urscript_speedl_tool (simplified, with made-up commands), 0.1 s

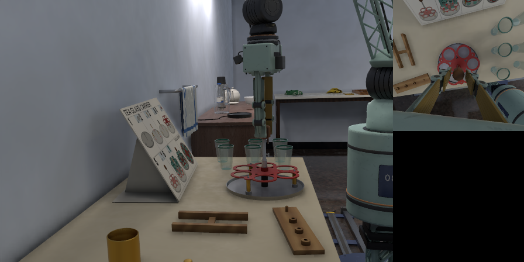R 192 173 1094, 0 100 0, 47 0 88, 49. Camera 358, -1 16 99, 100 4 0

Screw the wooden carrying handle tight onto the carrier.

speedl(in_tool([0.000, 0.000, 0.000, 0.00, 0.00, 0.04]), a=5)
rq_move(209)
